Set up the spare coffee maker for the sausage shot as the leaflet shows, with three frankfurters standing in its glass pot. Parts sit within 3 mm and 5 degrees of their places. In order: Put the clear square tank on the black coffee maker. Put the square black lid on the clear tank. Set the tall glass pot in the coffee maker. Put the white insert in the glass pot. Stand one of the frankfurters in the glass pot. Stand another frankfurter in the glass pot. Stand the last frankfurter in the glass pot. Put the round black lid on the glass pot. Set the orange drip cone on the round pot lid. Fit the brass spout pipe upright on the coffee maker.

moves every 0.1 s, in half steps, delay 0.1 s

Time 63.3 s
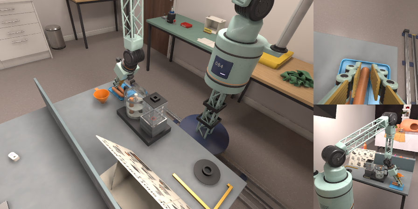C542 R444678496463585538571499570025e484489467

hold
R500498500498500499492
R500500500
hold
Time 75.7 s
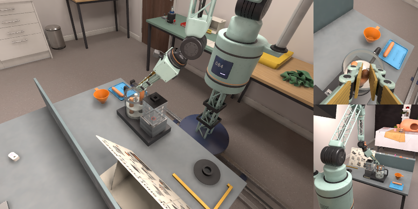C542 R489629429443578525532494594016e544445416

R501502498
R501506494
R500510496
R501514498
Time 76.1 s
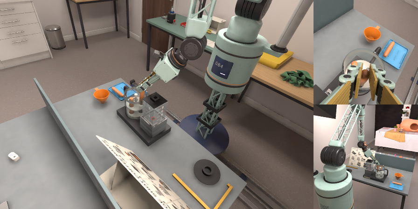C542 R489630429443578525532494594016e544446416

R500514500
R500516500
R500516500
R500514500
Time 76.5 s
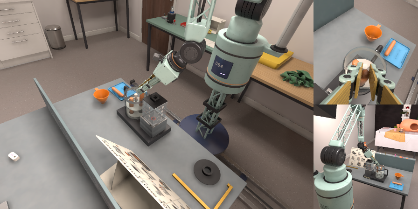C542 R489633429443578525532493594016e543449414

R500508500
hold
hold
hold
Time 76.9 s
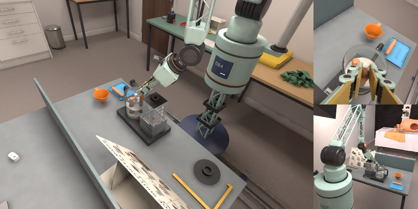C542 R489635429443578525532493594016e542451413

hold
hold
hold
hold
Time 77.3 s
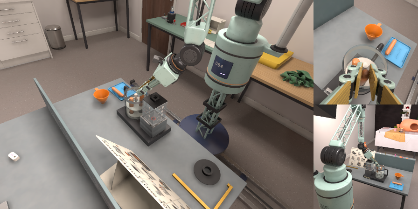C542 R489635429443578525532494594016e542451413

R500510500
R502520501
R499524502
R499520502
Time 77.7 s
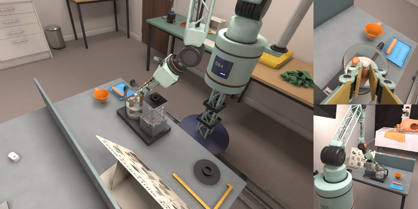C542 R489637429443579525532494594016e541453412

R500510500
hold
hold
hold
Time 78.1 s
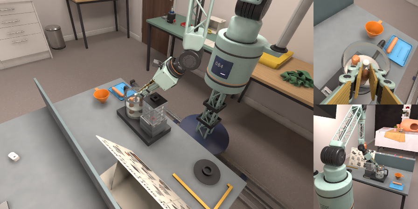C542 R489640429443578525532493594016e539455410

hold
R500500500500500500509
hold
hold
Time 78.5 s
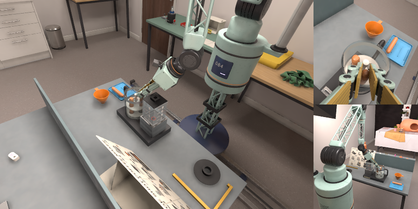C542 R489640429443578525532494594017e539455410

hold
hold
hold
hold
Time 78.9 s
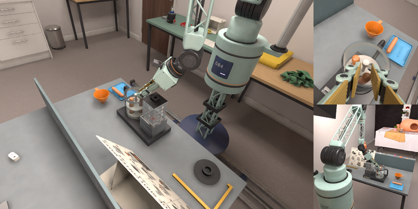C542 R489640429443578525532494594025e539455410

hold
hold
hold
R500486500
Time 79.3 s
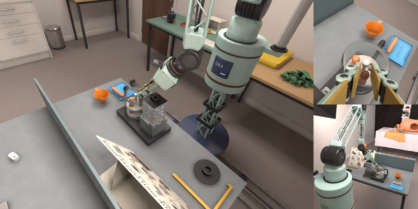C542 R489640429443578525532494594025e539455410

R499468502
R497452505
R491448513501502498500
R471458535499504497500
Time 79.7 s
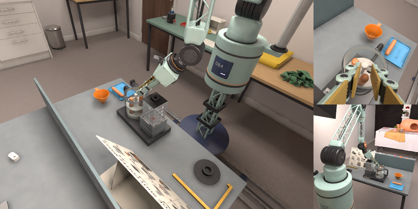C542 R489634429443578524532494595025e542449414

R455474558496508494500
R439494577494514490500
R432506587491520487500
R429516587488526483500
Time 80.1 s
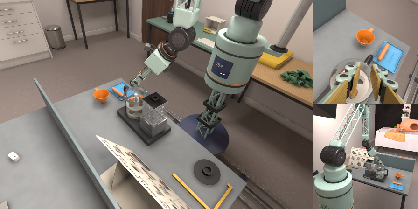C542 R482627438447581526536494593025e535442429

R431526588487528482500
R432540587486528484500
R433556585484530483500
R441574573483528485500
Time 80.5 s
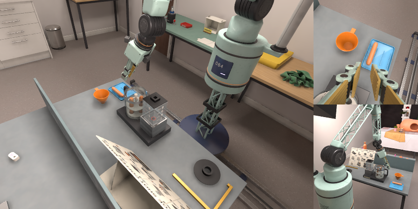C542 R467632458463589527553496585025e519443451

R450592560483526489500
R465600543487520494500
R478600525493510496500
R488580510496504500500
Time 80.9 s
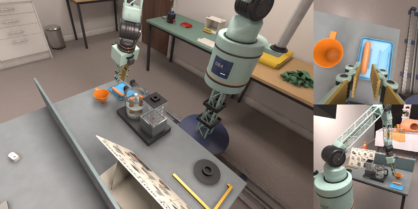C542 R454650473480595522570498572025e500458466

R495554502
R498526499
R499508497
hold
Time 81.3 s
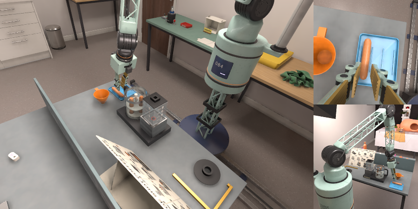C542 R452666476482596520572499569025e493470467

hold
R500514500
R499530502
R497542501
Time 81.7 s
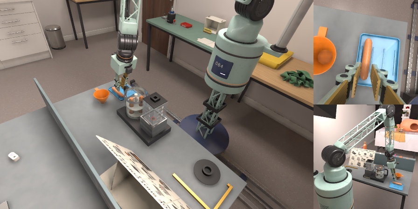C542 R452667475481596520572500569025e492471467

R496544500
R497536501
R496524500
R500512500
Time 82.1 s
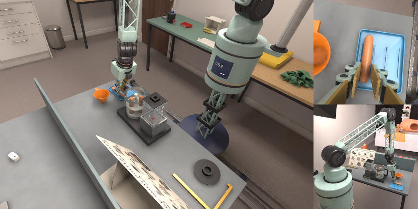C542 R452676476482596520572499569025e489479466

R500506500
R500504500
R500506500
hold
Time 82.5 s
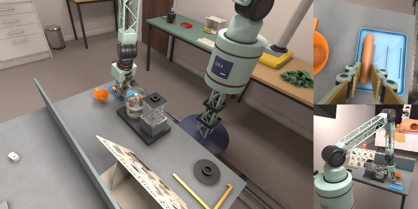C542 R452679476481596520572500569025e488481466

hold
hold
R500500500500500500491
hold
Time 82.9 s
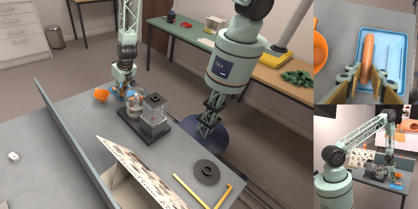C542 R452679476481596520572500569025e487482466

hold
hold
hold
hold
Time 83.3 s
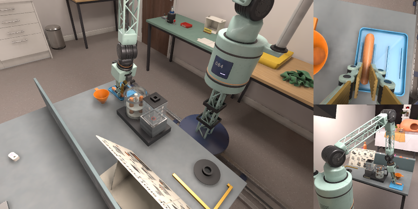C542 R451679476481596520572500569017e487482466

R499488502
R497474505501500503503
R490454511504500506500
R483440516509500509500
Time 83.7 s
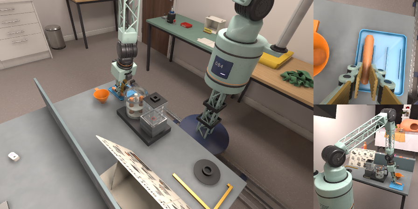C542 R451676476480596520572500569017e488479466

R476432526514500512500
R470434534519500516500
R458446544522500518500
R452458550522502518500
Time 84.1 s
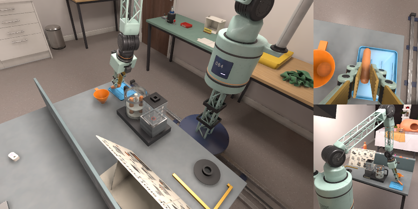C542 R446662482472592528572501570020e493469466

R449472553519502516500
R450484551513500513500
R461494538509500509500
R477500524504500504496
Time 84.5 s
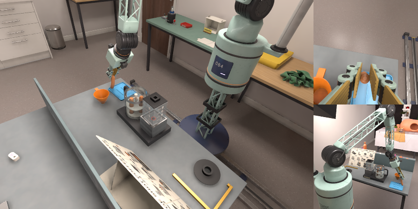C542 R437656491463585537572500570020e493469469

R489502512504500502500
R497500505
R500494500
R501484498
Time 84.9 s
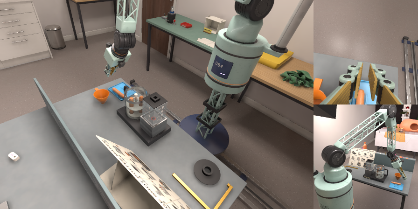C542 R432656496462583540572500570016e492470470

R501468498502498501500
R505450494500494500500
R513430487500484500500
R518422478500474500500
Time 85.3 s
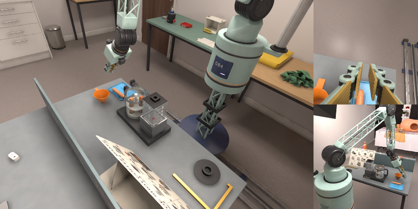C542 R433649495460583539570500571016e495464471

R524430470500464500500
R528440467501454498500
R526454466501452498500
R525464468498452499500
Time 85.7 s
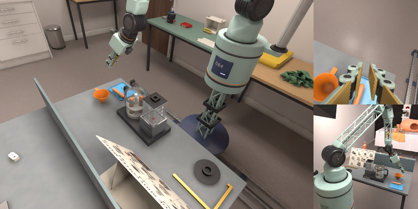C542 R438633489451583528549500587016e505448474

R524470470498452499500
R524472470498450499500
R524474465498448499500
R525478468498448499500
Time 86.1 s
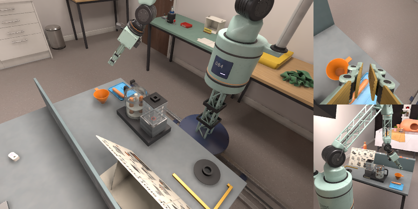C542 R443626483444582511519499598016e510439480

R525476468496446498500
R528476467496446498500
R528478467496446498500
R526480466496448498500
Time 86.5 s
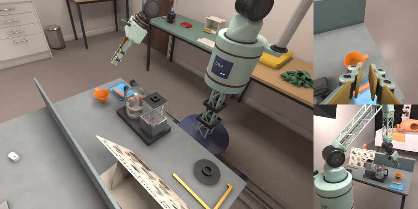C542 R449620475445583487475498597016e514434489

R525482468497448496500
R525482468497450496500
R524482470496452498500
R526484471496452498500
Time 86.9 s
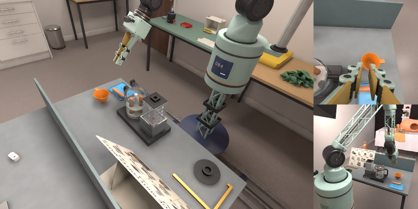C542 R454616468453583471445498584016e517429497

R524484470496452498500
R523484471496452498500
R524484470496452498500
R529484465496452498500
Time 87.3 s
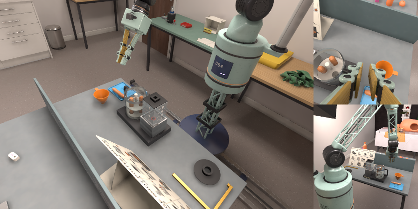C542 R461611461468583455417498556016e518427502

R532482463499450497500
R536478455499450497500
R546478445498448499500
R550482440498452499500
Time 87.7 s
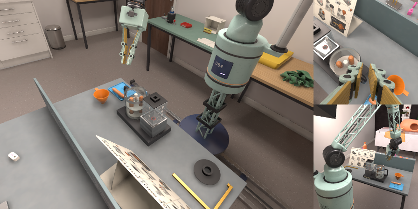C542 R468607452487583447403499523016e520425501

R546490445499464497500
R536500455497478496500
R522514471496490498500
R512520486
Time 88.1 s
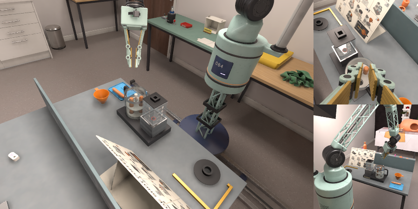C542 R477604442501584445400499497016e522425494

R505520494498498499500
R501512498
hold
R499502502
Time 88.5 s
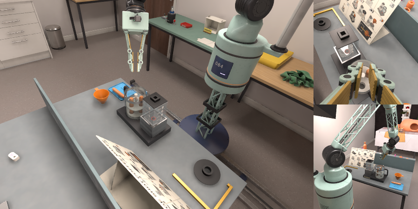C542 R480608439503583445400500494016e519428493

hold
hold
R495508506
R487520516500500500509
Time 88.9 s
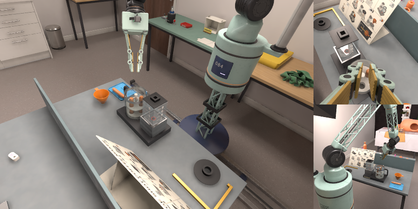C542 R480609439504583444400500494016e518428493

R475540532
R464554545
R456566556498494499500
R453574562497484501500
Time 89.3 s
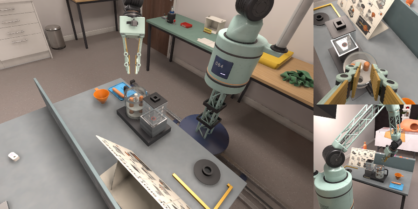C542 R475617445504583444400500493025e511435497

R450580564496468500500
R450582564496454500500
R451584562494446499500
R455580558494446499500
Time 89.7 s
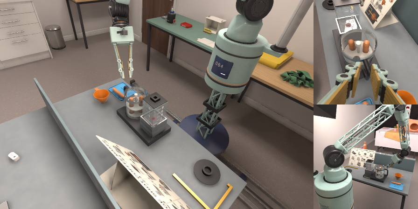C542 R464634459519581444405501470025e494456508

R460582556496450500500
R463586551496454500500
R472584537498466499500
R483578521500480500500
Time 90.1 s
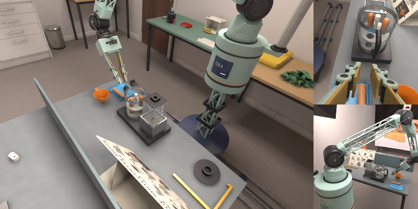C542 R455652472542577451424500435025e479485513

R496560504501492503500
R500542496
R501520494
R500506496
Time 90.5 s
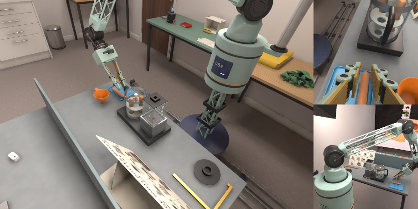C542 R453665475548575455431501428025e474501513

hold
hold
R500498500
hold
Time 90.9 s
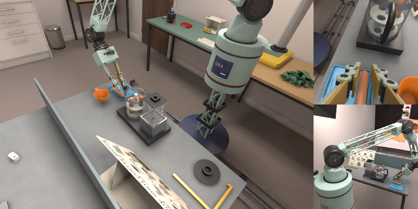C542 R453666475547576455431500428025e474500512

R501504498
R504518497
R504534496
R505546494
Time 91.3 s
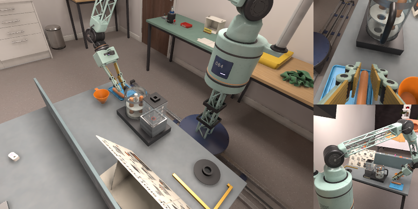C542 R453667475546577455430500428025e473501512

R506548492
R505538494
R504524497
hold
